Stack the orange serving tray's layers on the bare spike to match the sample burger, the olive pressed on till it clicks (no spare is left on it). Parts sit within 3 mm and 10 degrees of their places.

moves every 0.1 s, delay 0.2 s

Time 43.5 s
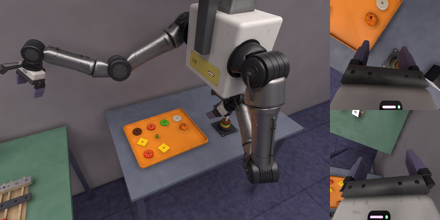C540 R355613421456589488420467551094e447601449 L560669448447574541561499579071e587654349

L451513478500502500500
L451514478500502500500
L451514477500502500500
L451513477500502500500
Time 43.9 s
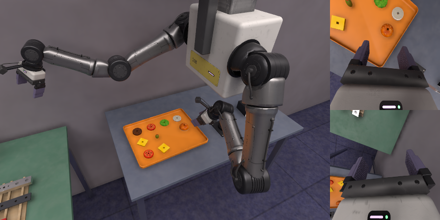C540 R355613421456589489420467551094e447601449 L540675439448574542563500578071e573650338

L451513478499502500500
L452514479
L452515479500501500500
L455517479500502500500
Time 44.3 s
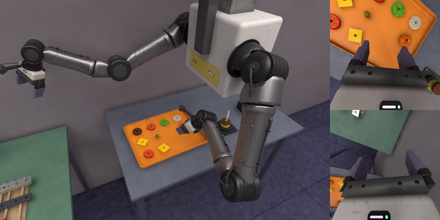C540 R355613421456589488420467551094e447601449 L520681430449575543565500576071e559643329

L462519482
L471522487
L481522492
L488520494
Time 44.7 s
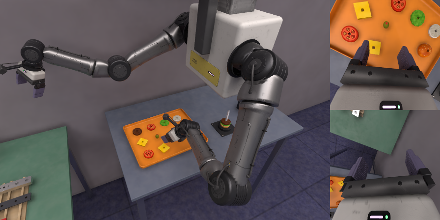C540 R355613421456589488420467551094e447601449 L503688422450575544567500575071e551638325

L493514496
L497509498
L499504499
L500502500
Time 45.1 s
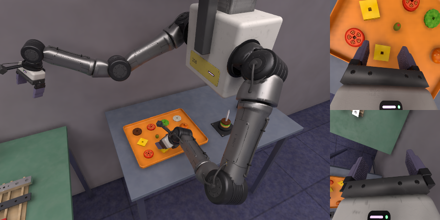C540 R355613421456589488420467551094e447601449 L498695420450575544567500575071e550638326

hold
hold
hold
L500509500501498500500
L499516499501497500500
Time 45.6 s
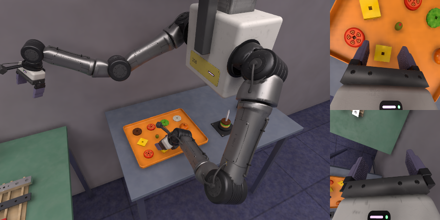C540 R355613421456589488420467550094e447601449 L498696420450575544567500575071e550638326

L500518500500497500500
L499513500
L499507500
hold
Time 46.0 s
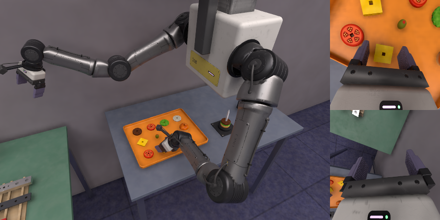C540 R355613421456589488420467550094e447601449 L498702420449574543564500577071e552641329

hold
L501500500500500500460
L501500500500500500460
L500500500500500500460
L500500500500500500460
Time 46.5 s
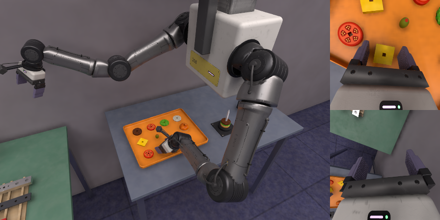C540 R355613421456589488420467550094e447601449 L498703419449574543564500577071e552641329

L500500500500500500460
L500500500500500500460
L500500500500500500490
L500500500500500500490
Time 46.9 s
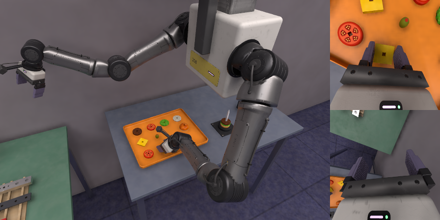C540 R355613421456589488420467551094e447601449 L498703419449574543564500577047e552641329

L500498501500500500490
L502488501
L505475502501501500500
L514466506500503500500
L524464511500504501500
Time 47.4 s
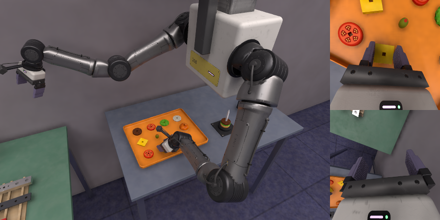C540 R355613421456589489420467550094e447601449 L498700420449574543564500577047e552640327

L535470516500505500500
L543478519500506500500
L545482521500507500500
L546484522500507500500e518511509
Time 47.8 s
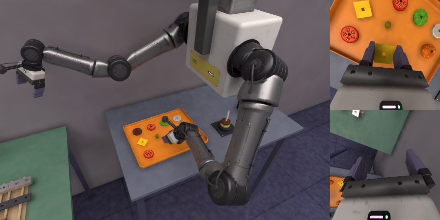C540 R355613421456589488420467551094e447601449 L507687424451574545568500574047e553639325

L546484522500507500500
L547484521500507500500
L546484521500507500500
L545484521500508500500
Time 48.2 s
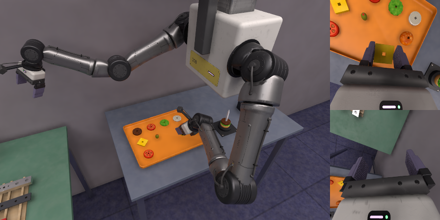C540 R355613421456589488420467550094e447601449 L528679434456574550575500566047e561644330

L546484522500508500500
L546484521500508500500
L547485521501507500500
L546486521500507500500
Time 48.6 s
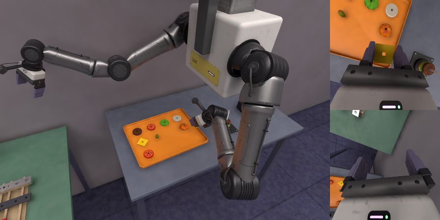C540 R355613421456589488420467551094e447601449 L547673442461574555582501557047e567649337

L547487521500507499500
L547489522500507499500
L548492522500506500500
L547495521500506500500e530507524
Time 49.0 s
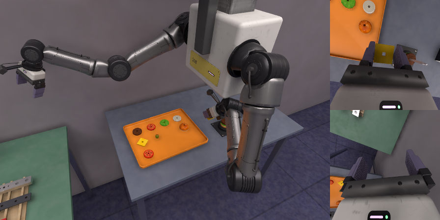C540 R355613421456589488420467550094e447601449 L566667451467574559587500549047e575654346

L544498520500505500500e528505520
L538502516500504500500
L528503513
L519503509
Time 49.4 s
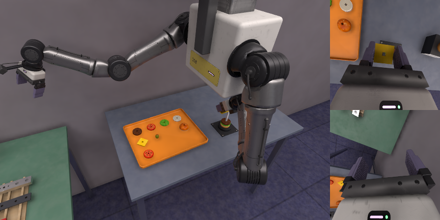C540 R355613421456589488420468550094e447601449 L582665459471574561591500542047e584656354

L510501505
hold
hold
hold
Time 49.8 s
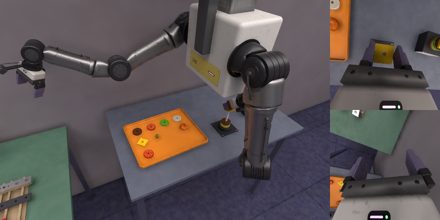C540 R355613421456589488420467550094e447601449 L591666463472574561591500541047e590656358

L499503499
L499506498500500499500
L499510498
L499511499
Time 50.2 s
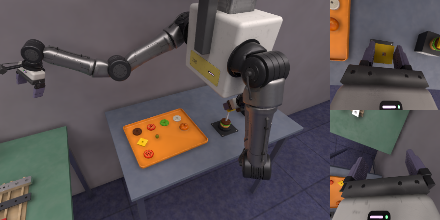C540 R355613421456589488420467550094e447601449 L591666463472574561591500541047e590656358

L500513500
L500514500
L500517500
L499520500
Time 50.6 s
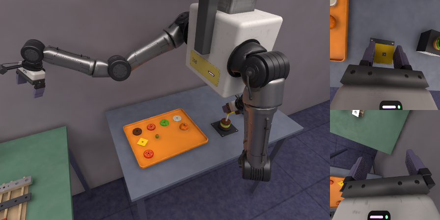C540 R355613421456589488420467551094e447601449 L591672462473574561591499541047e588656356

L499524500
L499527500
L499526500
L499522500
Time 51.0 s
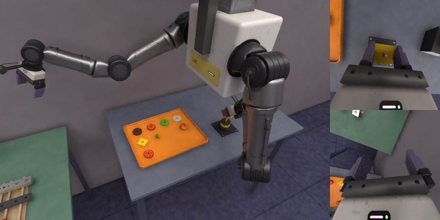C540 R355613421456589488420467551094e447601449 L591680462473574561591499541047e587656354

L499516500
L499511500
L499506500
hold
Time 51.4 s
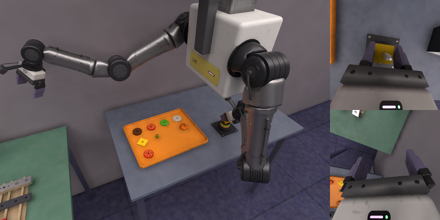C540 R355613421456589488420467550094e447601449 L591688462473574561591499541047e586656354

hold
L499500500
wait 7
L500500500500500500522
hold
hold
hold
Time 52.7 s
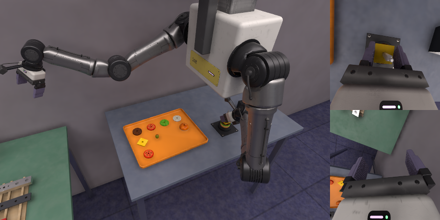C540 R355613421456589488420467550094e447601449 L591689462473574561591499541047e586656354

hold
L500500500
hold
hold
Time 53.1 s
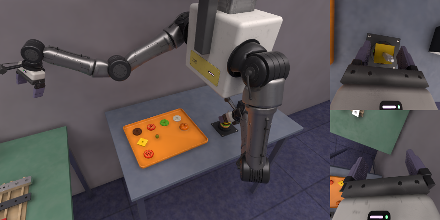C540 R355613421456589488420467550094e447601449 L591689462473574561591499541069e586656354

L500497500
L500485500
L500471500
L500457501
L496452502
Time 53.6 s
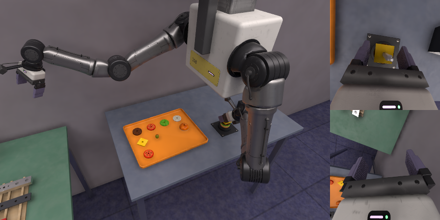C540 R355613421456589488420467550094e447601449 L591685462473574561591499541069e587656354

L482457506500498500500
L466470509499496501500
L453489513500495501500
L448505513500494500500
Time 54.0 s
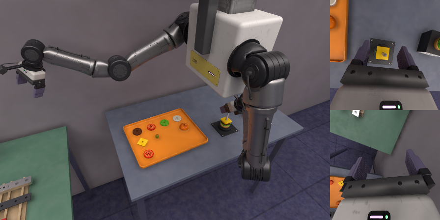C540 R355613421456589488420467551094e447601449 L586668464472574561591499542069e586657359

L447514513500494500500
L448517513500494500500
L448518513500493500500
L448518512500493500500
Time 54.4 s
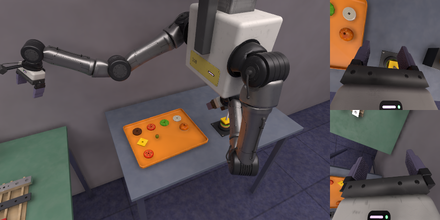C540 R355613421456589488420467551094e447601449 L566670469467575558587500549069e575658364

L448519512500493501500
L449520513500494501500
L449520513500494500500
L451521512500494500500e480498515
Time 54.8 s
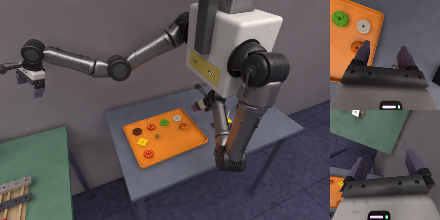C540 R355613421456589488420467551094e447601449 L544677474461574555582500558069e564658369

L456523510500495500500e485498513
L465525508500496500500
L474525506
L482523504500498500500
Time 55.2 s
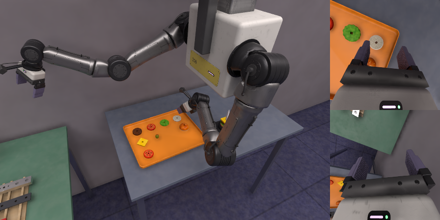C540 R355613421456589488420467551094e447601449 L525687478458575551577500564069e557657375

L489518502
L495512501
L498507500
hold
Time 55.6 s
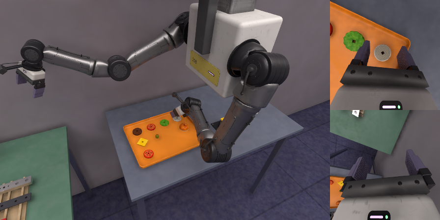C540 R355613421456589488420467551094e447601449 L518695480456575550576500565069e555657377

L500501500
hold
hold
L500501500
L501508500
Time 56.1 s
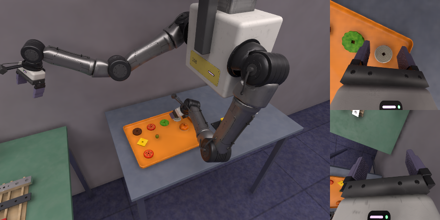C540 R355613421456589488420467550094e447601449 L518696480456575550576500565069e555657377

L502514501
L502516501500501500500
L501512500
L500507499
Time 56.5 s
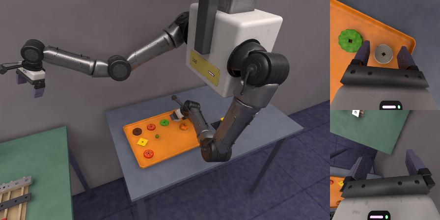C540 R355613421456589488420467550094e447601449 L518701480457575551576500565069e555657377

hold
hold
hold
L500500500500500500460
L500500500500500500460
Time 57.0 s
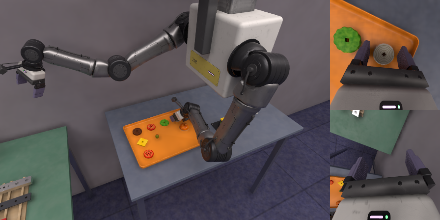C540 R355613421456589488420467550094e447601449 L518703480457575551576500565069e555657377

L500500500500500500460
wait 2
L500500500500500500460
L500500500500500500460
L500500500500500500490
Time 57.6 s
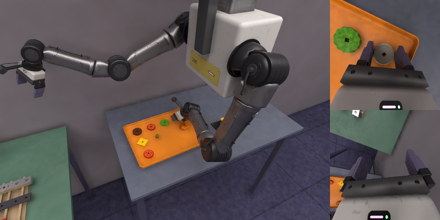C540 R355613421456589488420467551094e447601449 L518703480457575551576500565053e555657377

L500498500500500500490
L502486500500499500490
L506472499500498500500
L516462496500495500500e515503496
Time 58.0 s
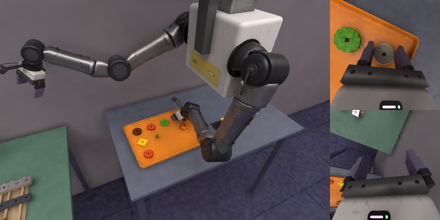C540 R355613421456589488420467551094e447601449 L519701480457575551576500565053e555657377

L526460492500493500500e526505497
L538465490500491500500
L544471488500489501500
L548475488500488501500
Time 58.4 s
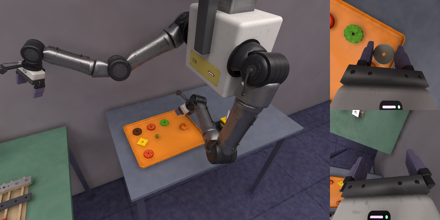C540 R355613421456589488420467550094e447601449 L526687478453575548571500570053e561658376

L549476487500488500500
L549476487500488500500
L549477487500488500500
L550478487500488500500
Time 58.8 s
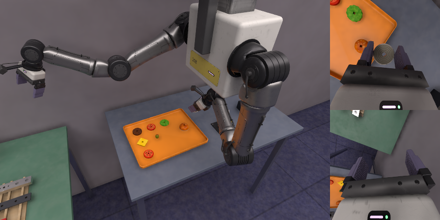C540 R355613421456589488420467550094e447601449 L548675472445574538557500582053e583659375

L551481486500488500500
L552485486500489500500
L553489486500490500500
L550493487500492500500
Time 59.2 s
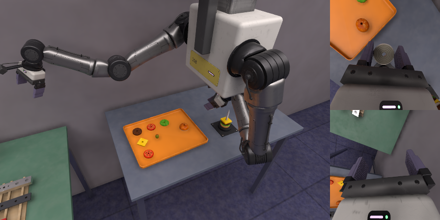C540 R355613421456589488420467550094e447601449 L568667467440574529543500590053e601656375

L544498488500493500500
L534502491
L524503494
L512502497
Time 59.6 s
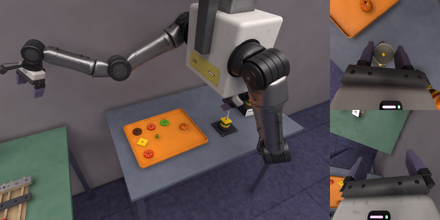C540 R355613421456589488420467550094e447601449 L585666462437574523535500594053e612652373

hold
hold
hold
hold
L500502500
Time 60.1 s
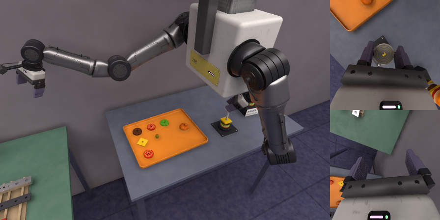C540 R355613421456589488420467551094e447601449 L590666461437574523534500594053e616651371

L500505499499500500500
L500509499
L500511499
L500513500
L501514500e494503498
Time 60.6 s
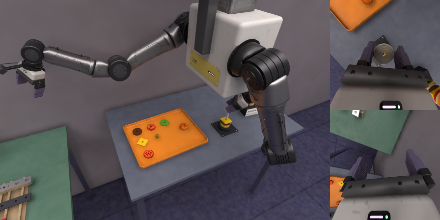C540 R355613421456589488420467551094e447601449 L590668461437574523534501594053e616651371

L501516500
L500518500
L500521500
L500523500
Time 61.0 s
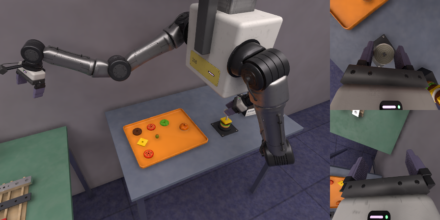C540 R355613421456589488420467551094e447601449 L590674461437574522534501594053e614652370

L500522500
L500519500
L500513500
L500509500
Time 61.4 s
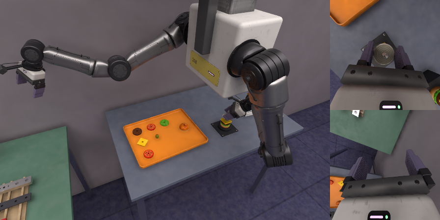C540 R355613421456589488420467550094e447601449 L590684461437574523534501594053e612652369

L500505500
hold
hold
L500500500500500500518
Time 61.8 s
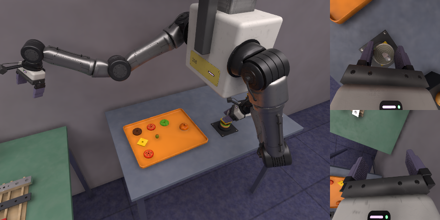C540 R355613421456589488420467551094e447601449 L590687461437575523534500594053e611652369

hold
hold
hold
hold
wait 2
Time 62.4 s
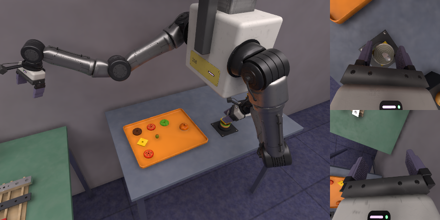C540 R355613421456589488420467550094e447601449 L590687461437575523534500594067e611652369

hold
L500493500
L500479500
L500464500e505498501
L499452500e507497504
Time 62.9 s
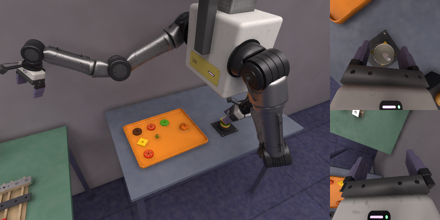C540 R355613421456589488420467550094e447601449 L589685461437574523534500594071e612652369

L487454500500501500500e502499505
L470467498499502499500e492504504
L452484496499503499500e478509502
L444497496499503499500e470511499
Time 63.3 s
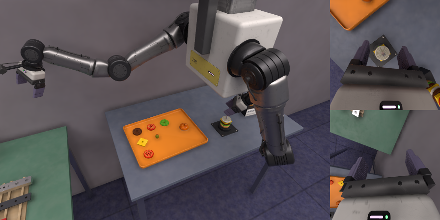C540 R355613421456589488420467550094e447601449 L587668461438575523536500593071e612652370

L443505496499504498500e465511498
L444509496498504498500e463510497
L444510495498505498500e461509497
L444510496499505497500e459507496
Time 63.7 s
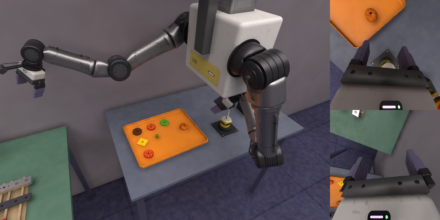C540 R355613421456589488420467551094e447601449 L567666459441577525540501592071e603655370

L444510495499505497500
L444510496498505497500
L445511495498505497500
L445510496499505497500
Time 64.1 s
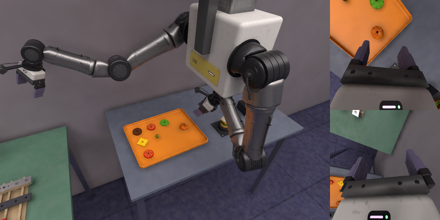C540 R355613421456589488420467551094e447601449 L544671457446579527546501589071e586658368

L444510495499505498500
L444510496498506498500
L444511496498506497500e459494498
L445510496498505497500e461493500
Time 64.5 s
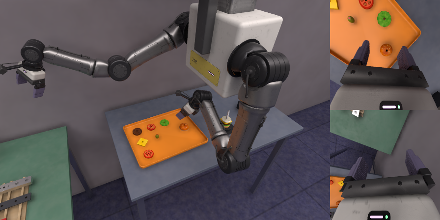C540 R355613421456589488420467551094e448601449 L519676455451582529553501585071e564658366

L445510495498505497500e462491500
L445510495499505497500
L444510496499505498500e454483497
L445510496499505498500e447478495
